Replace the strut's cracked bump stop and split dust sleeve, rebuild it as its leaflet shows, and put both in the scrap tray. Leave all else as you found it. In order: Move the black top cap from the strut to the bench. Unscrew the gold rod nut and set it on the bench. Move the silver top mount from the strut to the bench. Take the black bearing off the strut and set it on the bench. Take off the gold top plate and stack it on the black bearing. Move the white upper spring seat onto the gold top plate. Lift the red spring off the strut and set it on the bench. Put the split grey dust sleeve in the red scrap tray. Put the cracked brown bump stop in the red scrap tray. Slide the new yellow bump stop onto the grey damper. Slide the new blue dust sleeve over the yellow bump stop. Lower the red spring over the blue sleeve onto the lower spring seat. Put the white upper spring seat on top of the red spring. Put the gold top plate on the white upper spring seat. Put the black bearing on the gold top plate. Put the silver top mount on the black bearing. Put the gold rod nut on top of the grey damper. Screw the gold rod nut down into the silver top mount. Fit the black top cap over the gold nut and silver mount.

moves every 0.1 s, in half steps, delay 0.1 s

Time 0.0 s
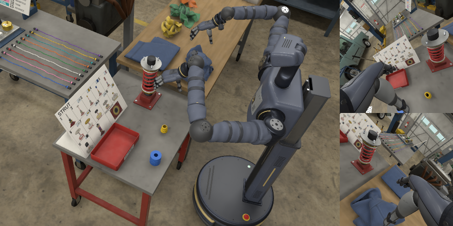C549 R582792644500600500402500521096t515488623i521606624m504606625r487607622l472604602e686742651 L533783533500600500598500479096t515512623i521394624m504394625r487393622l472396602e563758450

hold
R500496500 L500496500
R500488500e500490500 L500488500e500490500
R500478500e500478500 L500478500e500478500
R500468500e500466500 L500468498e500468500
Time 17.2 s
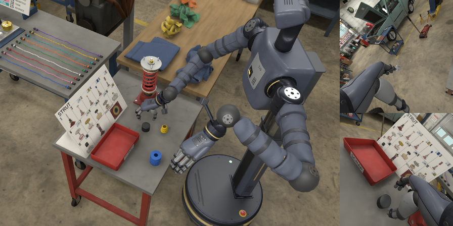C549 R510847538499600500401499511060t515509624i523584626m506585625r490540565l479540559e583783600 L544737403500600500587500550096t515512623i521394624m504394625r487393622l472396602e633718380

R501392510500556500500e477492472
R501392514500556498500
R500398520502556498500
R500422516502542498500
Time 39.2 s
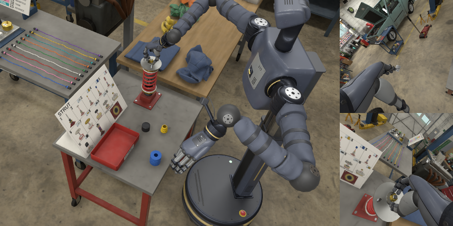C549 R511796597500600499421500561027t515526624i524569625m506568625r490540566l478539560e583722642 L544737403500600500587500550096t515512623i521394624m504394625r487393622l472396602e633718380

R502502500502610498500e426512432
R502500498500610498500
R500500498500610498500
R502502500500610498500
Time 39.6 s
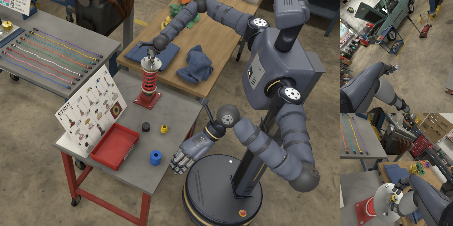C549 R511796597499600499491501600027t515526624i524569625m506568625r490540566l478539560e569724629 L544737403500600500587500550096t515512623i521394624m504394625r487393622l472396602e633718380

R502502500500610498500e463512446
R502500498500596498500e468488453
R500498498500566498500e477478466
R500500498500542498500e486476477
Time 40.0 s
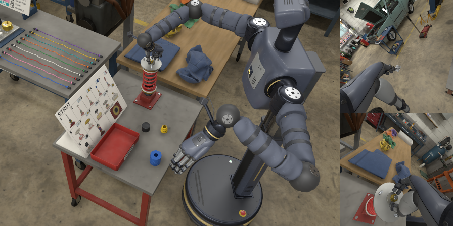C549 R511797597500600500561500579027t515526624i524569625m506568625r490540566l478539560e560727617 L544737403500600500587500550096t515512623i521394624m504394625r487393622l472396602e633717380

R500500500500532500500e484458476
R500498502500520502500e490458481 Le500500500
hold
hold
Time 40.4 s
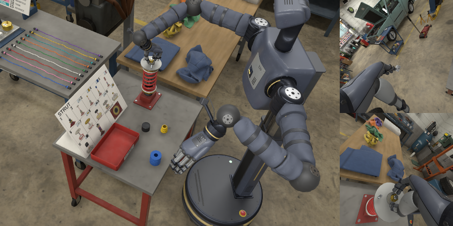C549 R511797597499600501576500565027t515526624i524569625m506568625r490540566l478539560e557719612 L544737403500600500587500550096t515512623i521394624m504394625r487393622l472396602e633718380

hold
Rt500503500i500497500m500496500
R500500500500498500500t500508500i500491500
Rt500503500i500496500m500495500
R500500500500494500500t500503500i500495500m500495500
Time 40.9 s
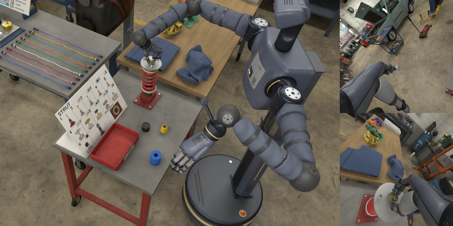C549 R511796597499600500575500566022t515529624i524566625m506565625r490540566l478539560e557719612 L544737403500600500587500550096t515512623i521394624m504394625r487393622l472396602e633718380

R500500500500478500500t500498500i500497500m500495500
R502498500500456500500t501503500i499498500m500500499r500500499
R502498500500426500500t501509498i499496499m500498498r500500497l501501498
R500500500500402500500t501516495i499494497m499495497e521470532
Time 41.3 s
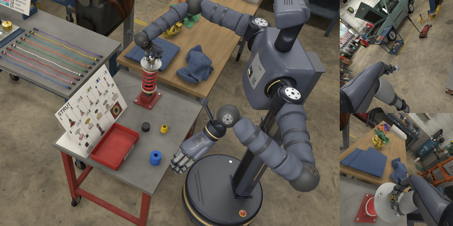C549 R511796597499600500563500578016t515529624i524560625m506561625r490540566l478539560e558718614 L544737403500600500587500550096t515512623i521394624m504394625r487393622l472396602e633718380

R502500502500394500500t500514495i499495498r500500497l501501497
R504500502500392498500t500514495i499495498r500500497l501500497e541484556
R504500502500390498500m500494498r500500497
R504500502500390500500t499514496m500493498r500500497l500500498e565508577
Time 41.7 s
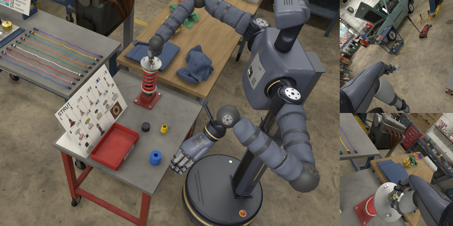C549 R511796596500600500490500600013t517532623i523559624m506561624r490540562l479540557e564713623 L544738402500600500587500550096t515512623i521394624m504394625r487393622l472396602e633718380

R504500504500392502500r500500497l500500498
R504500504498392500500e583520576
R502500504500392500500r500501497l500501498
R501500506500394500500
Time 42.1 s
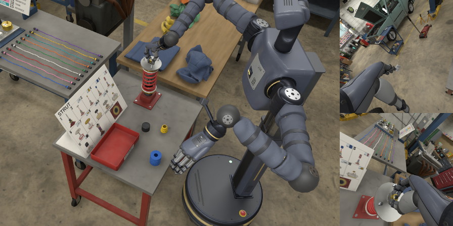C549 R511796596501600500420501561012t517533624i523559624m506561625r490540559l479540554e579715638 L544737403500600500587500550096t515512623i521394624m504394625r487393622l472396602e633718380

R501498506500404502500
R499500506498418502500t498513496m500493497r499501499l500501498
R499500506498426500500e525492512
R499500506498436500500
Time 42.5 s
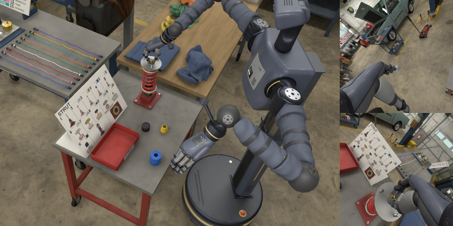C549 R511796596501600500400501493012t517533624i523559624m506561625r490541557l479541552e592717647 L544737403500600500587500550096t515512623i521394624m504394625r487393622l472396602e633718380

R497500506500446500500t497514495i499493498m500491496r500501499
R497500506500450500500
R497500506498448500500e502518502
R495500506498446500500e500534502
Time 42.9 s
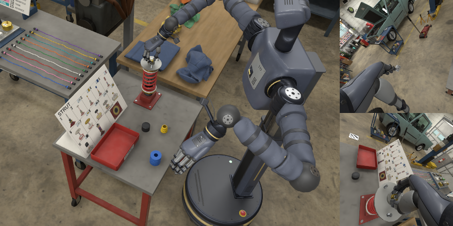C549 R512796596501600501413501451012t516533624i523559624m506561625r490542556l478541551e593715648 L544737403500600500587500550096t515512623i521394624m504394625r487393622l472396602e633718380

R495500508500442500500
R495500506500440500500
R495500506498434500500
R495500506498416500500
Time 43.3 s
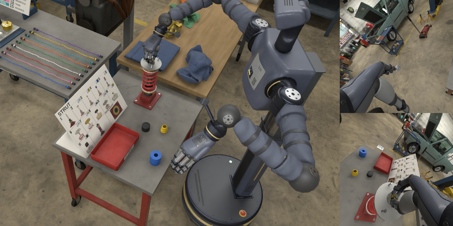C549 R512796596501600501442501419012t516533624i523559624m506561625r490542556l478541551e591721647 L544737403500600500587500550096t515512623i521394624m504394625r487393622l472396602e633718380

R496500504498402500500
R496500504498396500500e421516442
R494500501500392500500
R496500500500390500500
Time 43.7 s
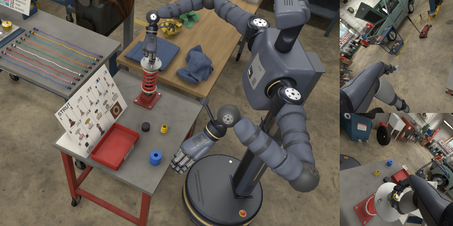C549 R512796597500600500508500400012t515533624i523559625m506561625r490542556l478541551e579725638 L544737403500600500587500550096t515512623i521394624m504394625r487393622l472396602e633718380

R496500500500390498500e420506412
R496500500500392498500
R496500498502392498500
R498500498502390500500e458494438
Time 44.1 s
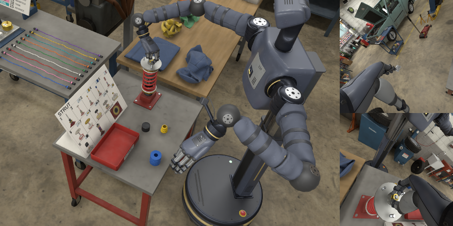C549 R511796597499600500578500438011t515533624i523558624m506561625r490542556l478541551e563727622 L544737403500600500587500550096t515512623i521394624m504394625r487393622l472396602e633717380

R498498498500396498500
R500498498500418498500t500514496i499495499r500501500
R500498496502444498500
R500498496502472500500
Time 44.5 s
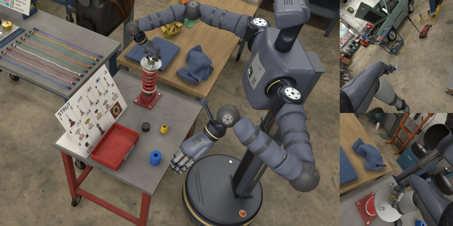C549 R511796597500600500600500507011t515533624i523558624m506561625r490542556l478541551e557725612 L544738403500600500587500550096t515512623i521394624m504394625r487393622l472396602e633718380

R502498498500492500500
R502500498
hold
R500500498500506500500t500510497i499497499m500494497
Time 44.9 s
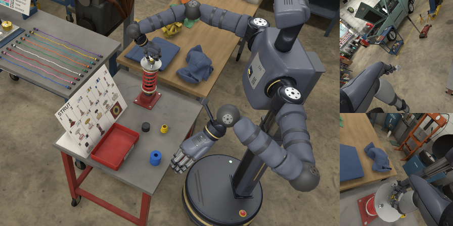C549 R511796597500600500598500519012t515533624i523558625m506561625r490543556l478541551e557725612 L544737403500600500587500550096t515512623i521394624m504394625r487393622l472396602e633718380

R502500498500526500500t500502500i500499500m500498500e498502500
R502500498500554500500t500499500i500501500m500501500
R500500498500582500500t500498500i500503500m500503500
R500500500500600500500t500497500i500504500m500504500e521510536
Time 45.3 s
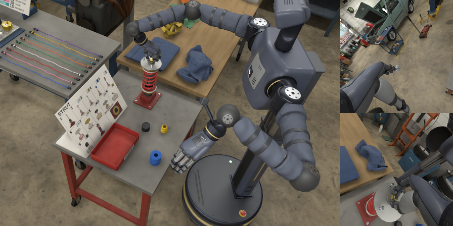C549 R511796597500600501600500499014t515531624i524559625m506562625r490543556l478541551e557725612 L544737403500600500587500550096t515512623i521394624m504394625r487393622l472396602e633718380

R500500500500608500500t500495500i500507500m500505500r500499501l500500501
R500498500500608502500t500495500i500507500m500505500r500498503l500499503
R500498502498608502500i500506500m500503500r500497504l501497504e560494580
R502500502498610502500i500503500r500499506l501498505
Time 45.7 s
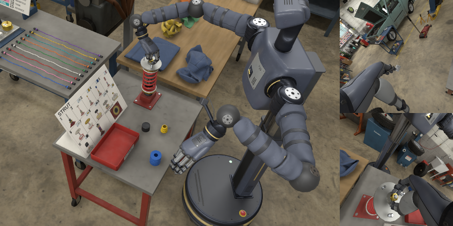C549 R511796597500600501570501428025t515527624i524566625m506567625r490542557l478541552e564727623 L544738403500600500587500550096t515512623i521394624m504394625r487393622l472396602e633718380

R502500500500610502500r500499504l500499503
R502498500500608502500l500500502e583484572
R502498500498606502500r500500502l500500502
R502498500498600502500r500500502e568478547
